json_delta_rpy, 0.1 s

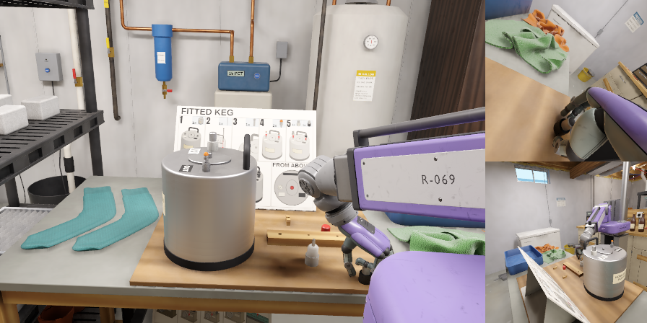R 458 112 30, 0 0 -100, -26 -96 0, 36, tips 14 22 122, 24 73 123, 6 72 122, -9 31 78, -18 32 70. Base. Camera -218 324 490, 94 7 -32, 8 -100 3

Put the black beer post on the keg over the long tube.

{"arm": {"grip": 0.35, "thumb": {"thumb_x": 1.7, "thumb_y": 3.1, "thumb_z": 0.0}, "index": {"index_x": 0.0, "index_y": -2.4, "index_z": 0.0}, "middle": {"middle_x": 1.0, "middle_y": -2.1, "middle_z": 0.0}}}
